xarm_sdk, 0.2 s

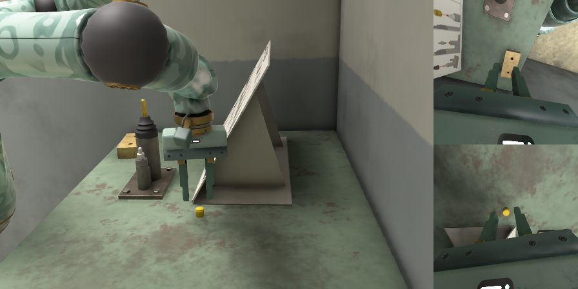R 405 -336 55, -1 0 -100, -85 53 1, 32. L 476 34 221, -1 -1 -100, -78 62 0, 25. Base. Camera -6 -985 400, 55 78 -31, 81 -59 -5
right.set_servo_cartesian([404.8, -335.6, 54.6, 179.6, -0.5, -121.7])
right.set_gripper_position(250)
left.set_servo_cartesian([476.2, 33.9, 221.4, 179.9, -0.5, -128.5])
left.set_gripper_position(193)
base.move(0.0, 0.0, 0.0)

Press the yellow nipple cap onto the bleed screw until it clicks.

right.set_servo_cartesian([406.8, -330.3, 49.6, 179.6, -0.5, -123.2])
left.set_servo_cartesian([490.9, 49.0, 223.5, 179.6, -0.1, -124.5])
base.move(0.0, 0.1, 0.0)
